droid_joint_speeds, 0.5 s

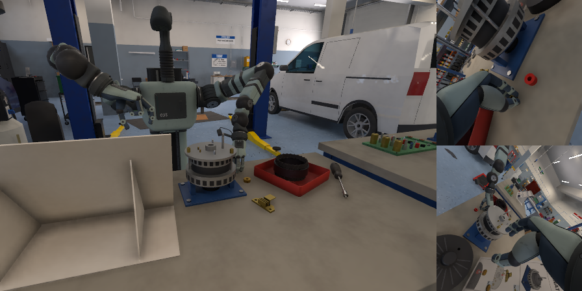R joints 135 35 43 76 8 -62 -83, 550 -139 242, 3 21 -98, 11 97 22, 53, tips 13 7 104, 20 72 105, 6 72 106, -8 34 55. L joints 132 47 32 125 28 17 -47, 469 195 13, 0 -1 -100, -93 37 0, 2, tips 12 -30 105, 18 -42 105, 3 -46 105, -11 -39 102. Torso joints 620. Base. Camera 1192 -116 384, -90 30 -33, 31 95 1

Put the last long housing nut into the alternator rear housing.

[0.01, 0.01, 0.00, 0.02, 0.00, 0.01, 0.00, 0.34, 0.000, 0.000, 0.000, 0.000, 0.000, 0.000, 0.000, 0.000, 0.000, 0.000, 0.000, 0.000, 0.26, -0.13, 0.15, 0.09, 0.35, -0.09, 0.56, 1.00, 0.000, 0.000, 0.000, 0.000, 0.000, 0.000, 0.000, 0.000, 0.000, 0.000, 0.000, 0.000, 0.004, 0.000, 0.000, 0.000]
